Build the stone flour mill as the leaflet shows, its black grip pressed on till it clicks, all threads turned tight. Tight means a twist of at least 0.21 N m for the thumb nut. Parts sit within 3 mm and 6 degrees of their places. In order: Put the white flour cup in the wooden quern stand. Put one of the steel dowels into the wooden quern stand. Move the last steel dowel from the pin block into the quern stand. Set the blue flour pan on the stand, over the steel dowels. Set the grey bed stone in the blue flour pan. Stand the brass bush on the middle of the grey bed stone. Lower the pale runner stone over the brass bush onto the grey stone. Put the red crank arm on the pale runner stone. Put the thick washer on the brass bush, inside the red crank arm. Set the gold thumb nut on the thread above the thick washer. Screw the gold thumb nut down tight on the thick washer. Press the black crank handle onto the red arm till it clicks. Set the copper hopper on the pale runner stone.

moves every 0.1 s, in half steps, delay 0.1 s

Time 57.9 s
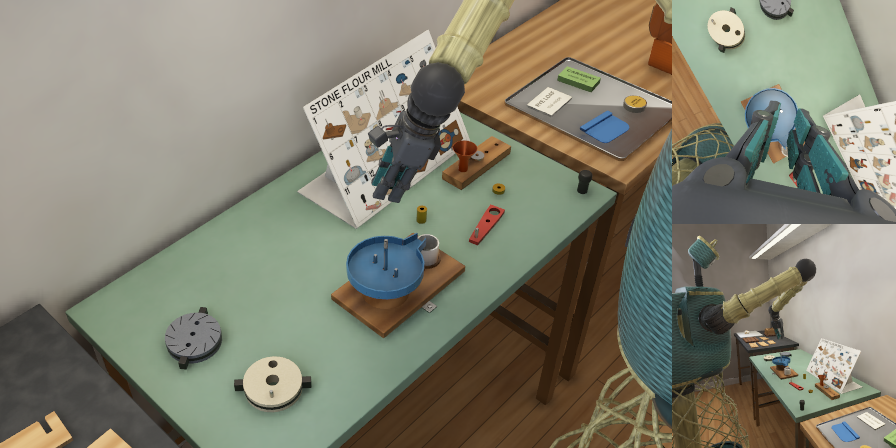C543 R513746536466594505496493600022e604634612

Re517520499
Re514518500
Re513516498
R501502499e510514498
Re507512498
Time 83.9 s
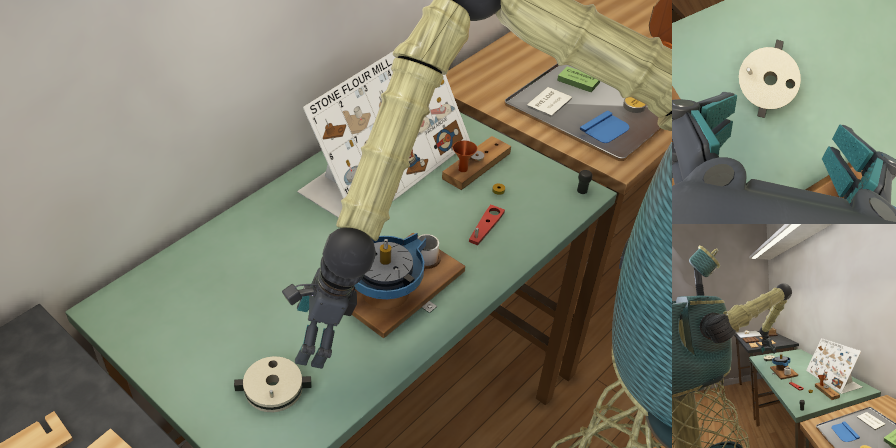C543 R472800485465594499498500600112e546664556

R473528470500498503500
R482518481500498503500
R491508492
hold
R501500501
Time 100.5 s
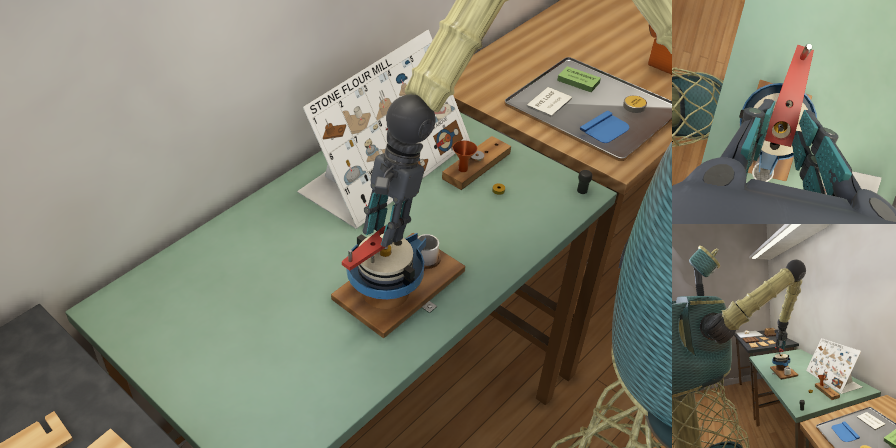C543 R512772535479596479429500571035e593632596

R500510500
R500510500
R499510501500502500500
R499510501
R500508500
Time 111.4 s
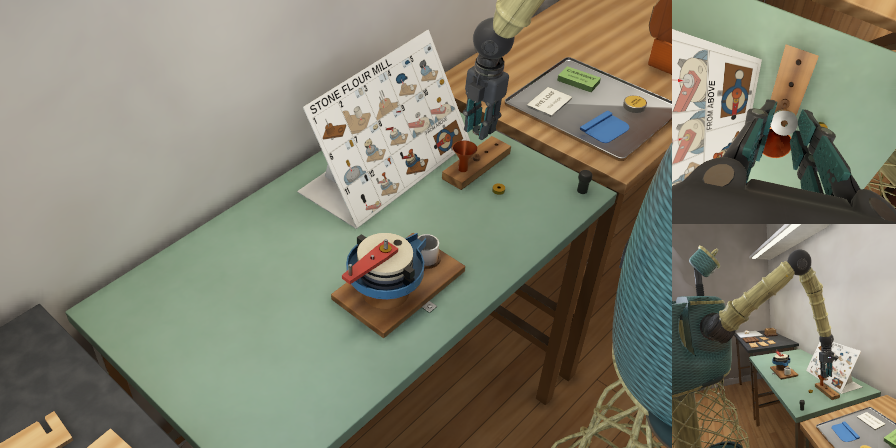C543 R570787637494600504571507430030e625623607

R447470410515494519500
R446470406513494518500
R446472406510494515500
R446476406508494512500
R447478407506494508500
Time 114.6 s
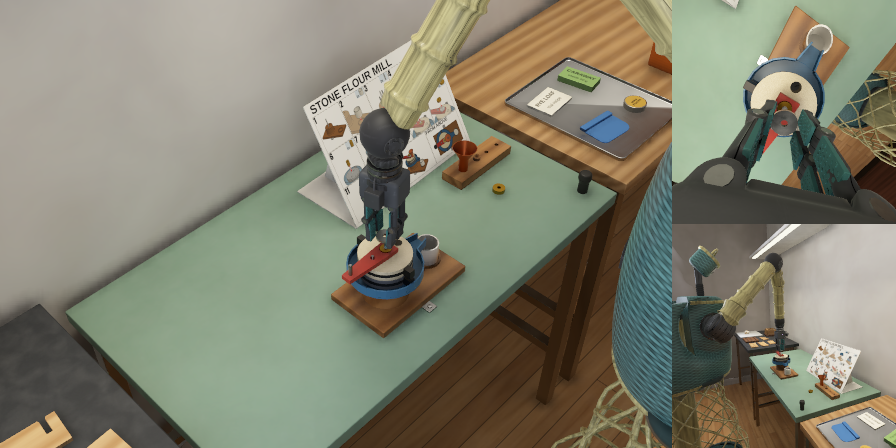C543 R512772535500600500586500448030e577616555

R500502500
R500504503
R502508504
R503508506
R504510504
R503510503
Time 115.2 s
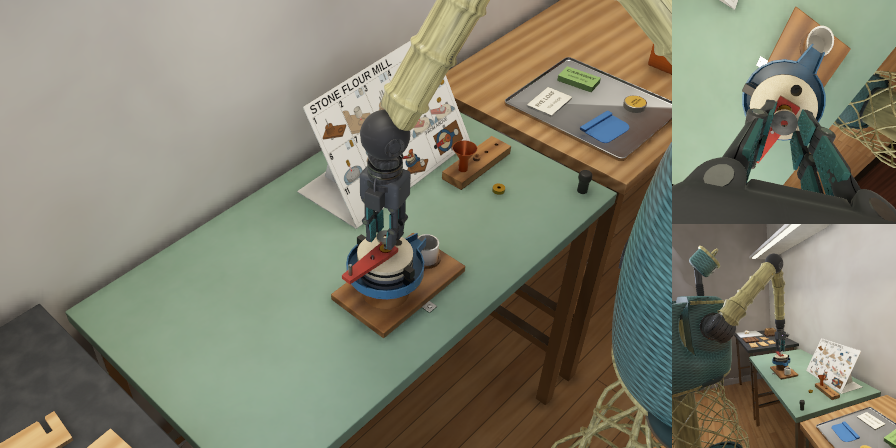C543 R512775536500600500586500448030e577617555

R501510501
R500508500
R500510500
R500510500
R500510500
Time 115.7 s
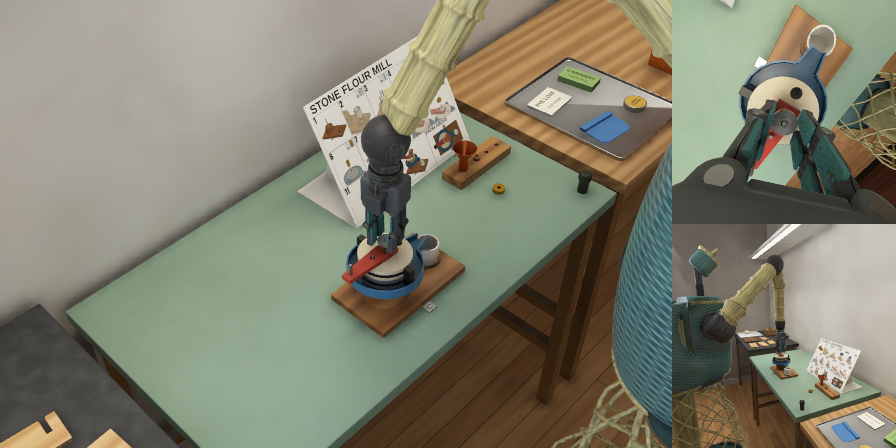C543 R512778536500600500586500448030e575618555

R500508500
R500508500
R500510500
R500510500
R500510500
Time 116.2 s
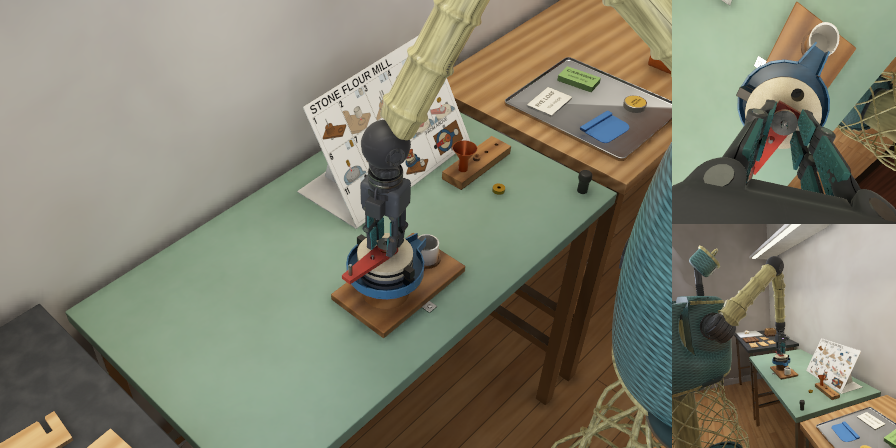C543 R512780536500600500586500448030e573620555

R500510500
R499510499
R500500500
hold
hold
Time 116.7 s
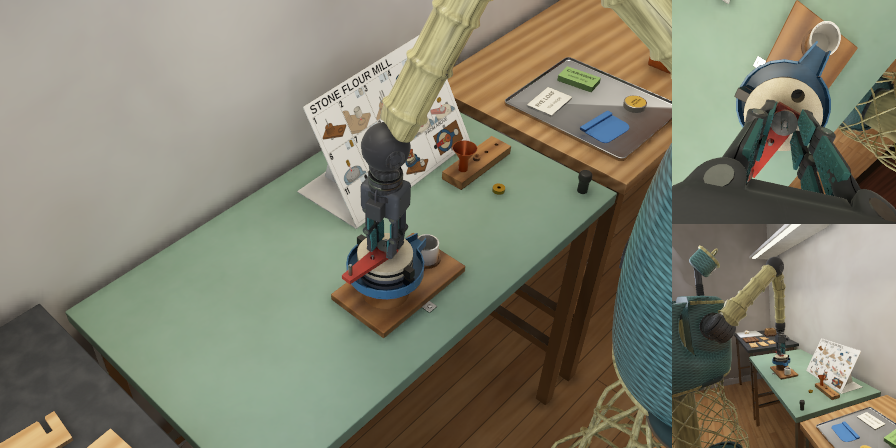C543 R512781536500600500586500448030e573620555

hold
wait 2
R499500499500500500513
hold
hold
R501500499
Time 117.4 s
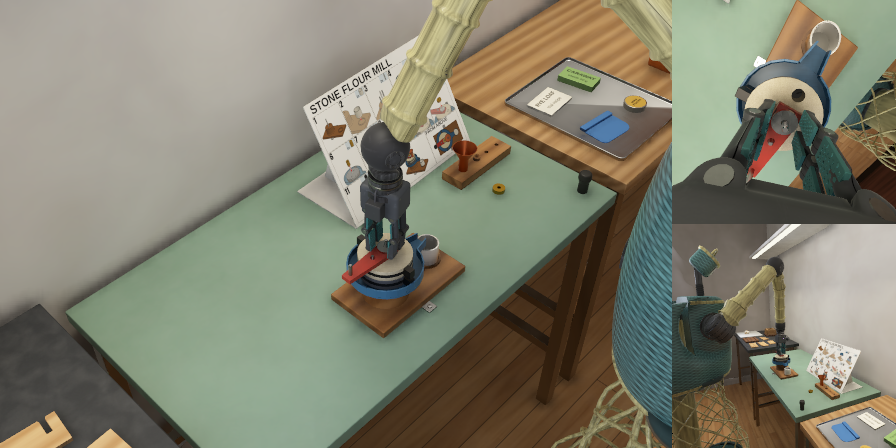C543 R512781536500600500586500448044e572620555

hold
hold
hold
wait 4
R501484499
R501468501
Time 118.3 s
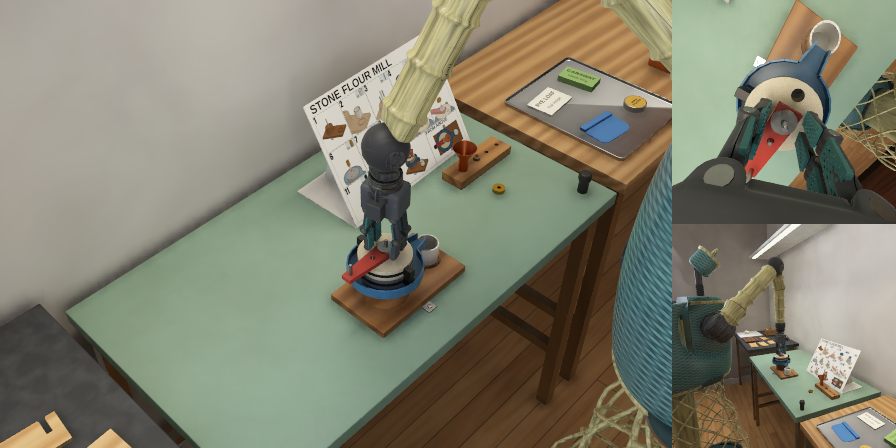C543 R512780536500600500586500448044e573620555

R512458514503490506500
R525458529508476512500
R543462551513464518500
R559470569519458521500
R566488578520456519500
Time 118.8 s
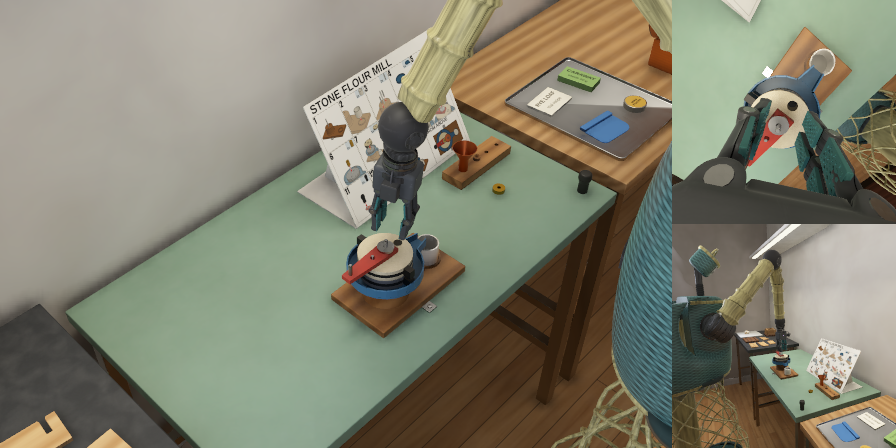C543 R519770545489599506594513467044e586607550

R569506581520454513500
R569522581519454509500
R569532578517456505500e441520379
R568536577517456499500e437538424
R565540577515456495506e443544479
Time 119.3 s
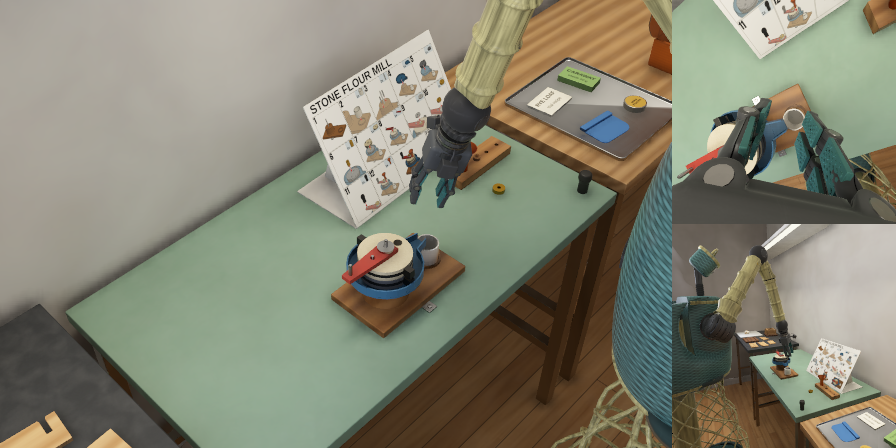C543 R538774566474595514596525512044e578607527

R566546578515454492500e448548517
R566550578514454491500e455550543
R565548574512456490500e458554551
R566548573511456488500e473550570
R566548573507456484500e486544588
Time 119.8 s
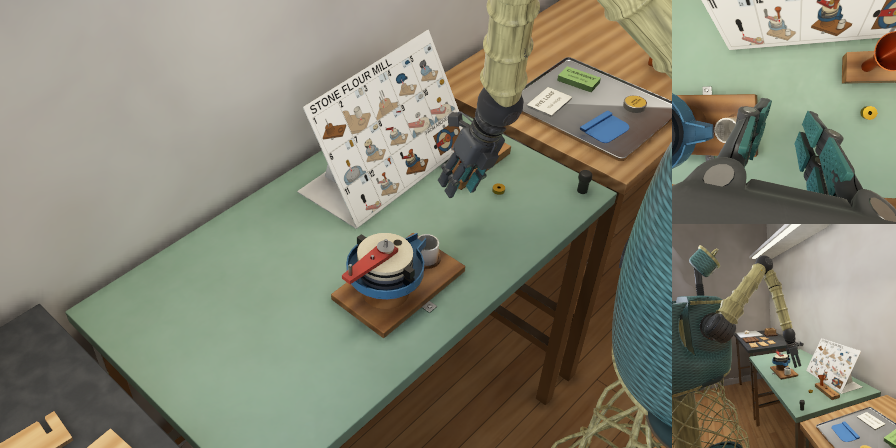C543 R557787587474596514583514555044e568620540

R566550576502454480500e495542594
R568550574501454476500e512538604
R565548571498456473500e528532611
R556540563495460476500e523532590
R547532552494466480500e495540547
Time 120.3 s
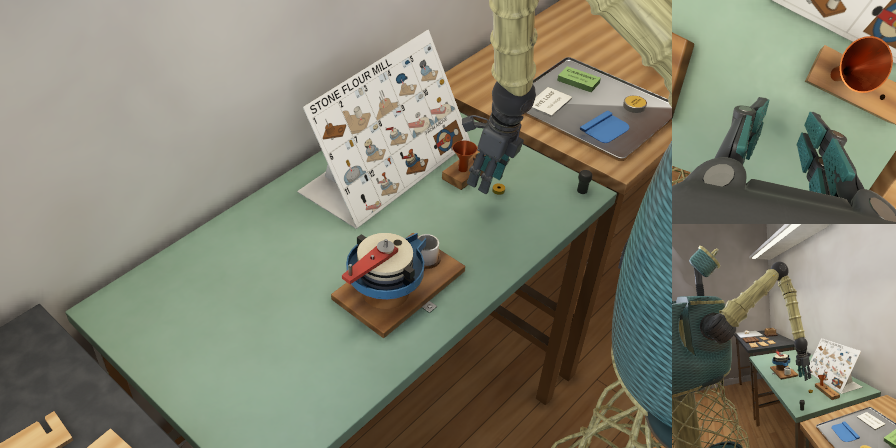C543 R575800608489599505553501585050e571630568

R535524538495476485500e472542509
R522514523497484489500e472534495
R510506510498492493500e481520494
Re493506496
R500500500
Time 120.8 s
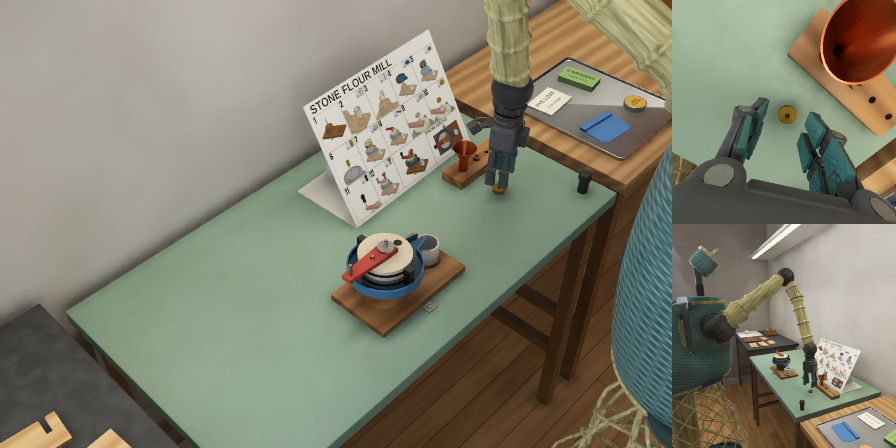C543 R582805615500600500538500593050e566637570

hold
hold
hold
R503514503
R504530504
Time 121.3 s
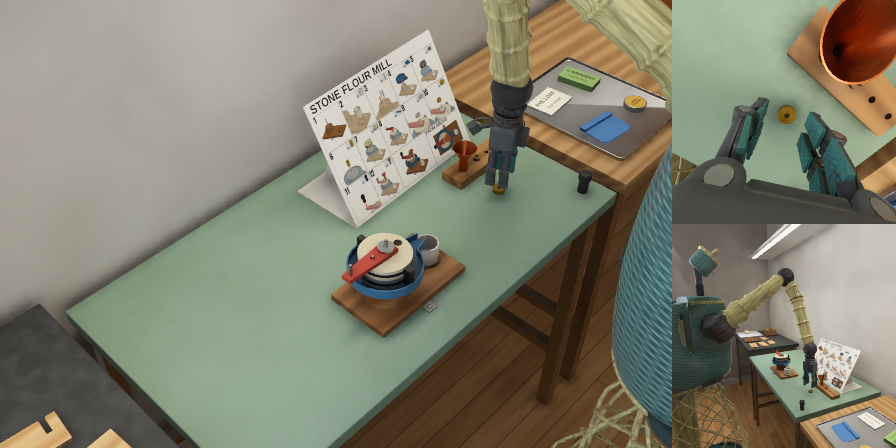C543 R582806615500600501538500592050e567638571

R504538504
R503538503e503528532
R500530500500498500500e501524525
R499520499e504514520
R501510499
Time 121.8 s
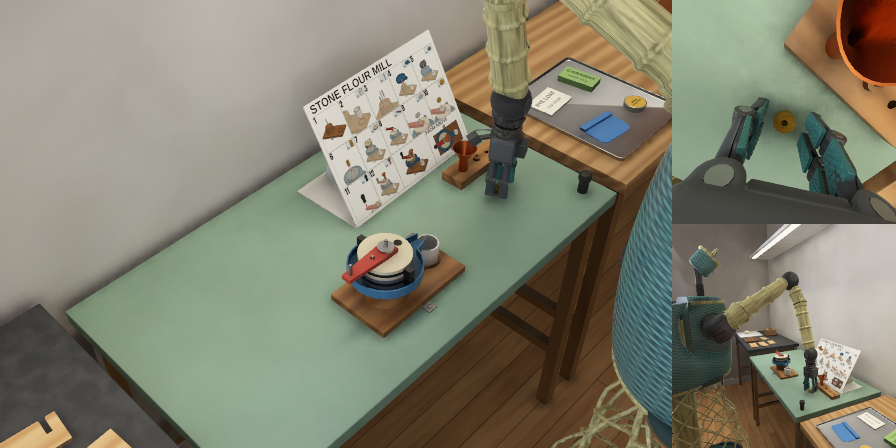C543 R582815616500600500537500593050e567644579

hold
hold
R499498499500500500468
hold
hold
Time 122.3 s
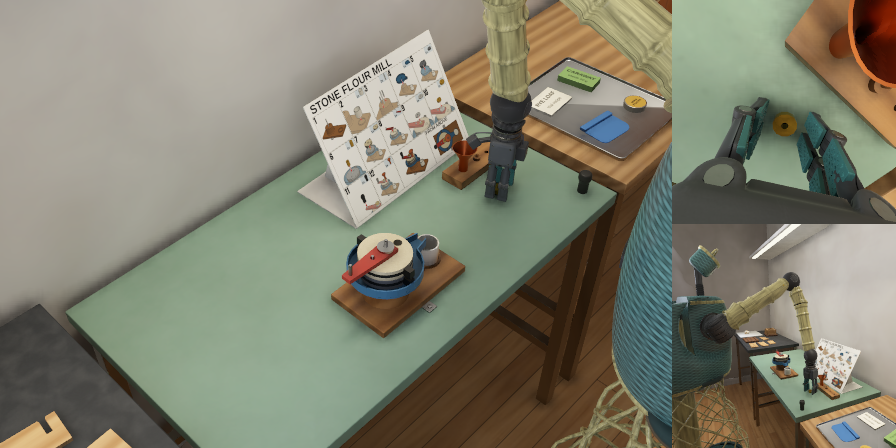C543 R582816616500600500538500593045e568644579

hold
hold
hold
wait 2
R490488488503488506500
R478478477505474510500e558454532
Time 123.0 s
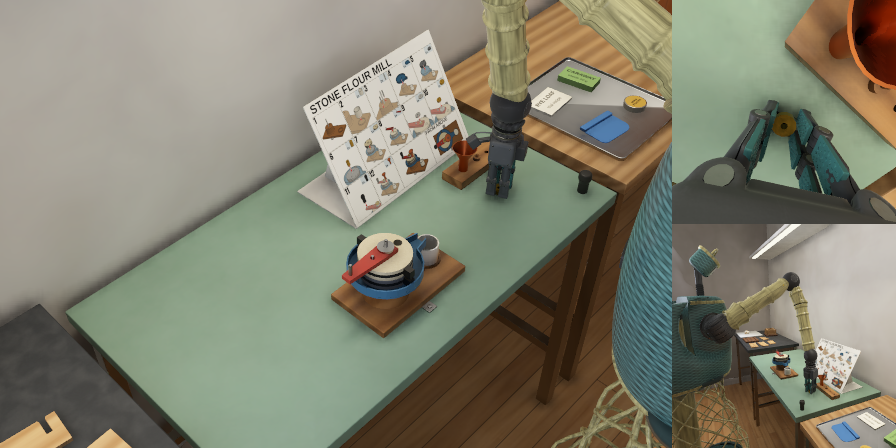C543 R581814615497600502532499595026e571642581

R475470471507468510500e528460499
R475470468507466510500e487474458
R469470469507466510500e468482437
R465466462512458511500e457484417
R457456455516446512500e457476397
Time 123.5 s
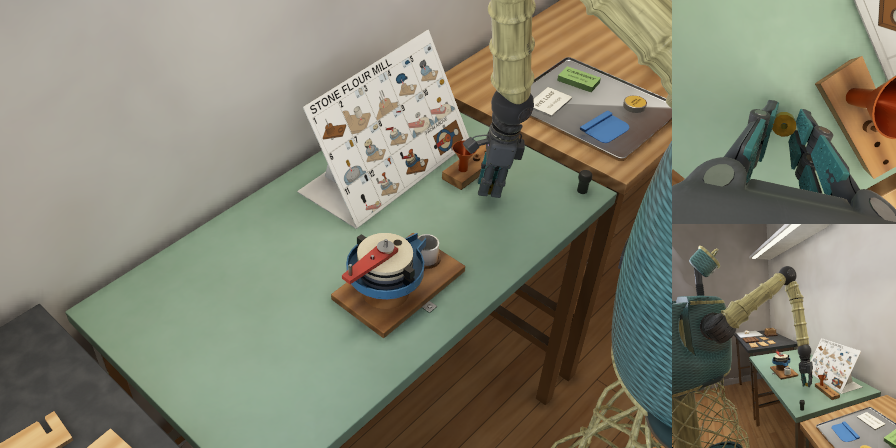C543 R572805606485599508496491600026e568634570

R451448446520440511500e465470388
R446448441520436508500e477468393
R444450440520434505500e478472386
R444452440521434501500e494466396
R444450440520436496500e517452423
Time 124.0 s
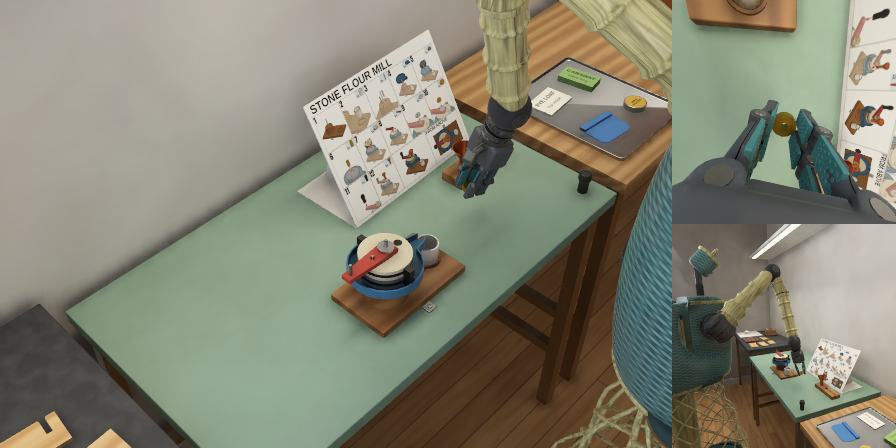C543 R559793591474596515446473580026e562626539

R444450437517436494500e538442451
R444452437517436491500e546442466
R443454438517436491500e546446469
R441456437515436490500e546450477
R441458434515436487500e551454498
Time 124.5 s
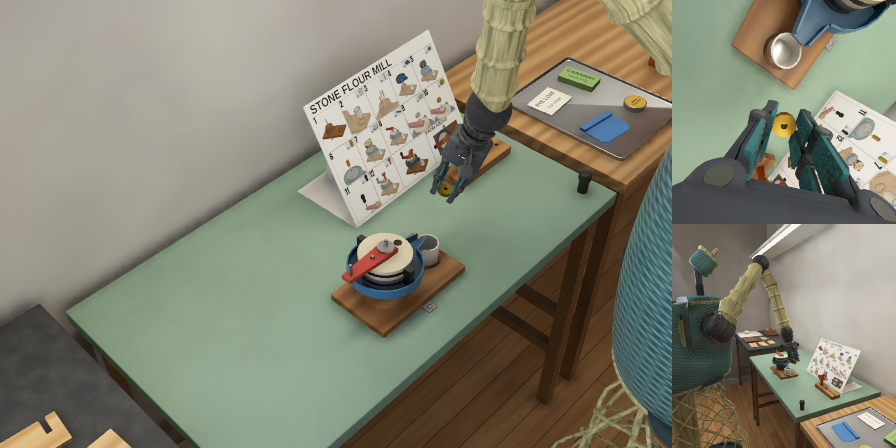C543 R543780574473595515409470530026e572612526

R444464437512438487500e556456533
R446470441508442486500e564464587
R447476445507446484500e563480632
R447480448504448484500e555502647
R451484446499448483500e537522636
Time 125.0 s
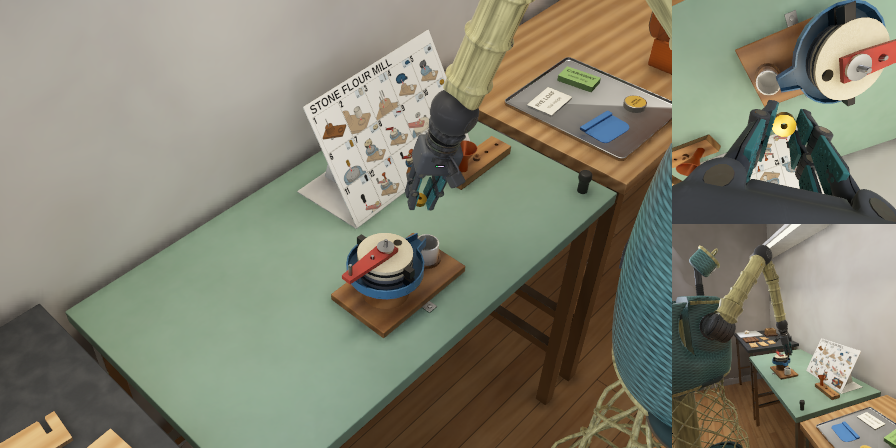C543 R528772557480597512405484475026e587605549

R450488439498446482500e519544632
R444492434496442477500e500568629
R446498438494444478500e484578605
R451504446492450482500
R463506457492460488500
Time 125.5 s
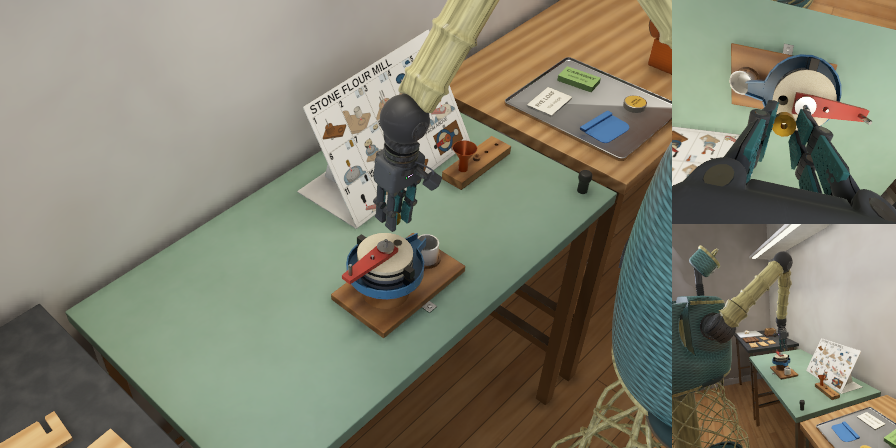C543 R514770541496600502427498431026e586621578

R476506470494474492500
R490504485497486494500
R497502494
hold
hold
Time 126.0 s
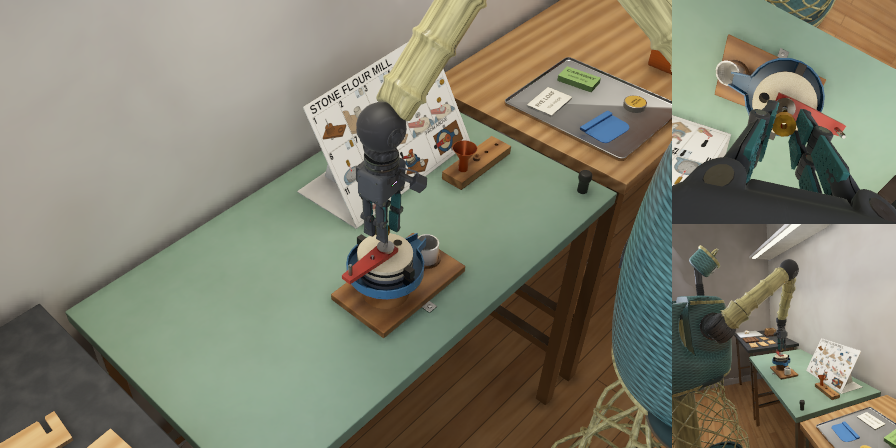C543 R511771537500600499437500422026e583628582

hold
R501502499
R504506498
R506508497
R507506496
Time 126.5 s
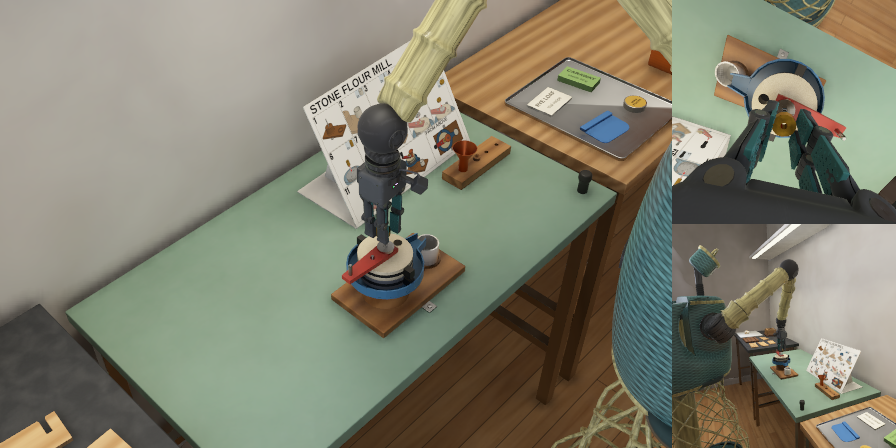C543 R511772537500600499437500422026e582628582

R506506497
R504508496
R503510497
R501510499e493500490
R500510500
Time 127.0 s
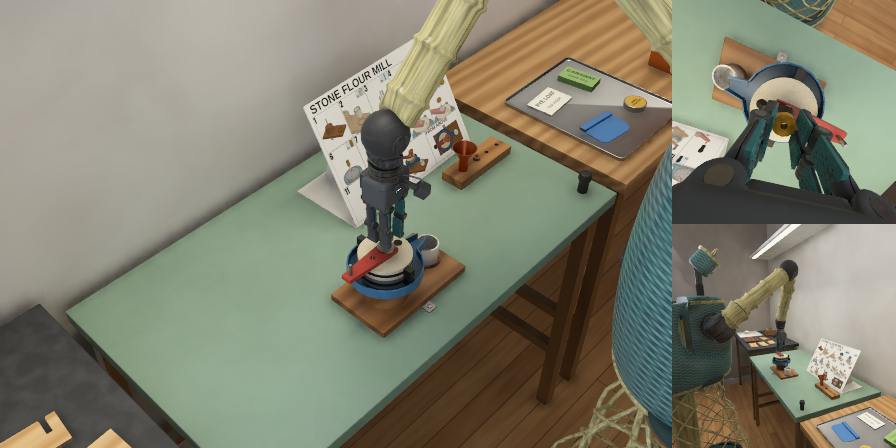C543 R512775536500600499437500422026e581628580

R500508500
R500508500
R500510500
R500510497
R500508497
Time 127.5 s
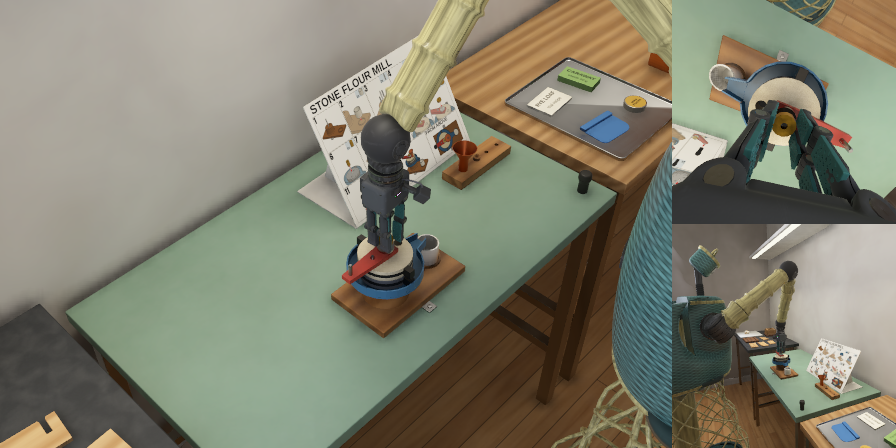C543 R513778536500600499437500422026e579630580

R499506499
R500500500
hold
hold
hold
hold
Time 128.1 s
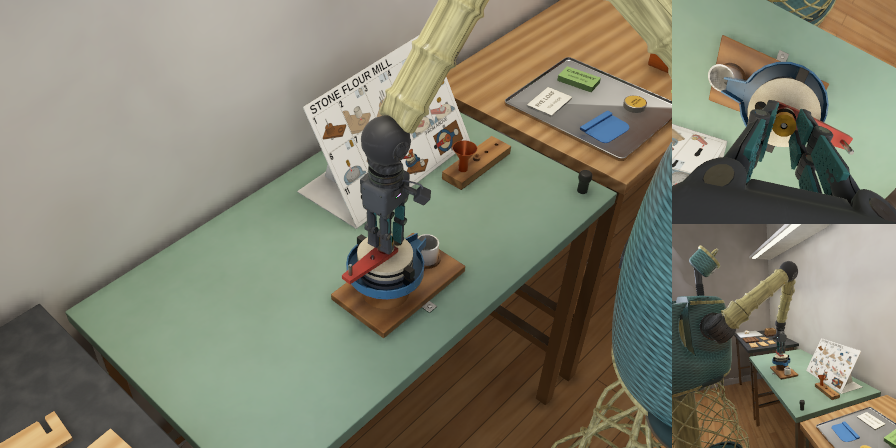C543 R513778536500600499437500422026e580630580

hold
R499500499501544501506
R499500499501588501500e485464437
R499500499500604500500e483458421
R499500499503606500500
R499500499503608500500e483466416
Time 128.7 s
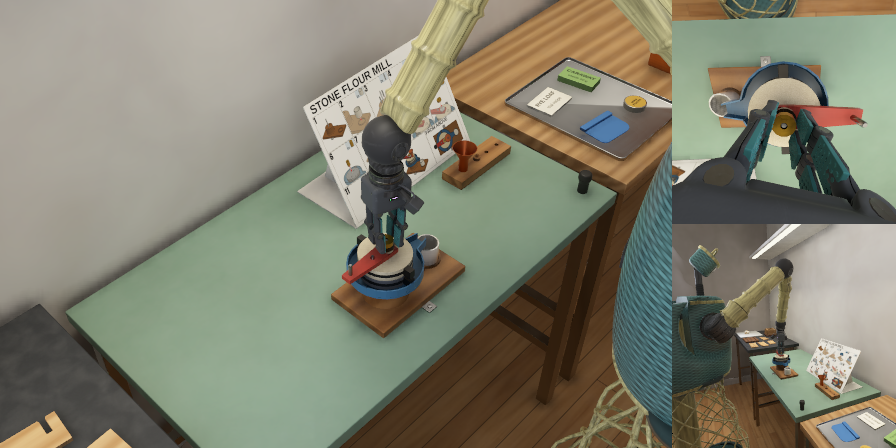C543 R513778536500600499401500484027e577622566

R499500499503608500500e484470417
R499500499503606500500e484474417
R499500499501606501500e484478417
R499500499501606501500e486482418
R499500499503604500500
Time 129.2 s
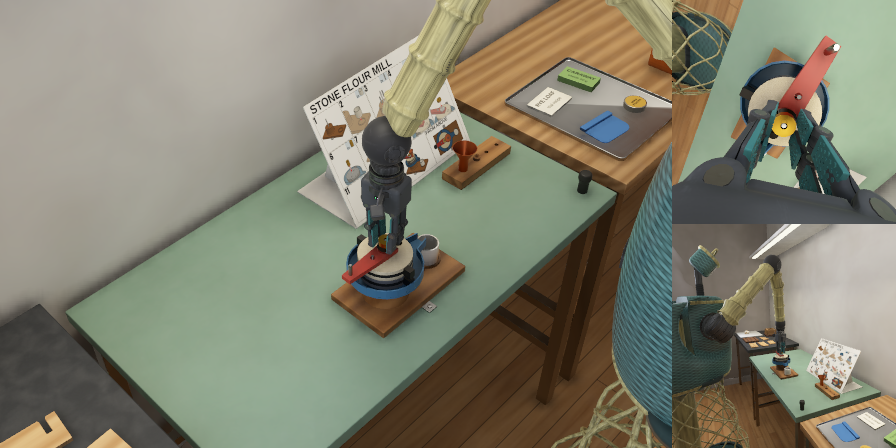C543 R513778536499600499427500569027e573616545

R499500499503604500500
R497500500503602500500
R499500501501600501500
R499500501501600501500
R500500500501602501500
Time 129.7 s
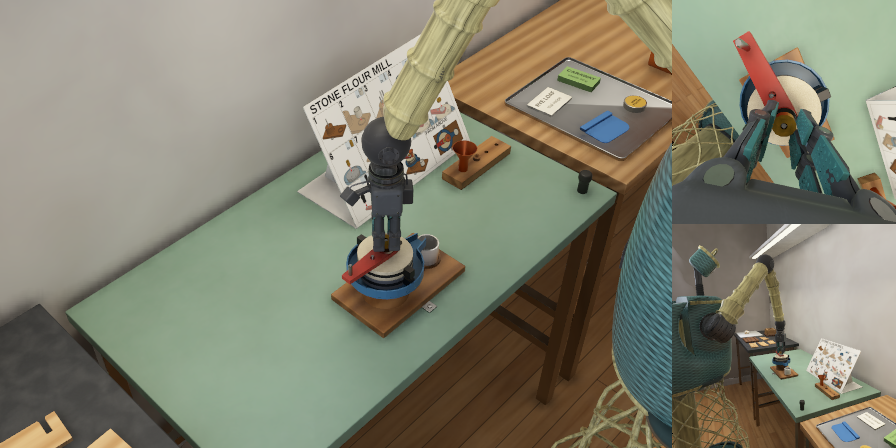C543 R513778536500600500525500597027e571615538

R500500500501602501500
R500500500503600500500
R500500500501600499500
R500500500500600500500
R500500500500600500500
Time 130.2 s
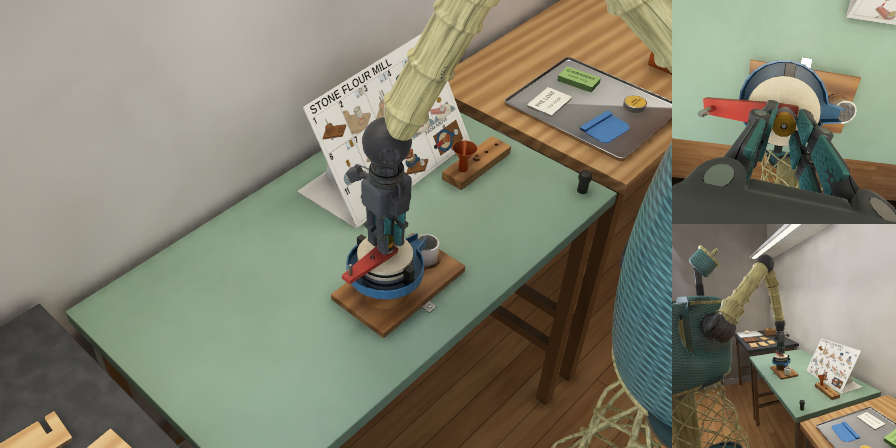C543 R513778536500600500590500543027e571615538

R500500500501602499500
R500500500501602499500
R500500500500564500511e504504520
R500500500500482500500
R500500500500422500500
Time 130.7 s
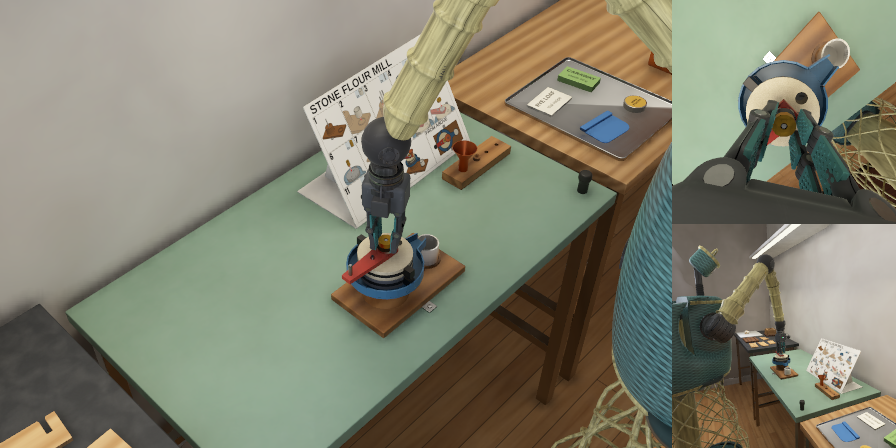C543 R513778536500600500596500472036e572616542

R500500500500400500500
R500500500500398500500
R500500500499400499500
R500498500499400499500e514524573
R500500500500400500500
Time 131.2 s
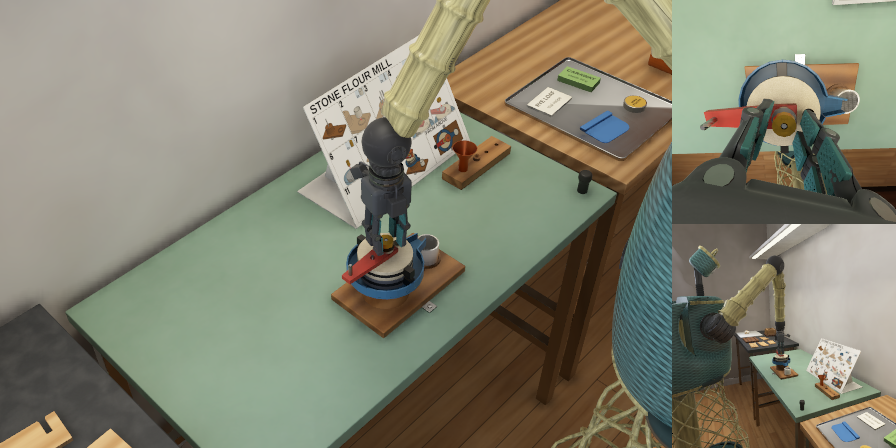C543 R513778536500600500579500561038e576621562

R500500497500400500500
R500500497500400500500
R499500501497400500500e517540573
R501500501497400500500
R500500500500400500500
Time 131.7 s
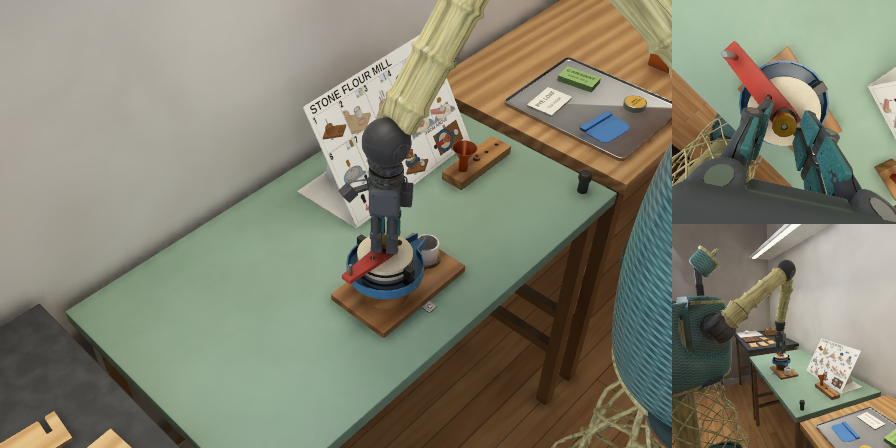C543 R512778537500600500496500600038e580631582

R500500497500400500500
R500500497499398499500e512542552
R500500500499398499500
R500500500500400500500
R499500499499400501500
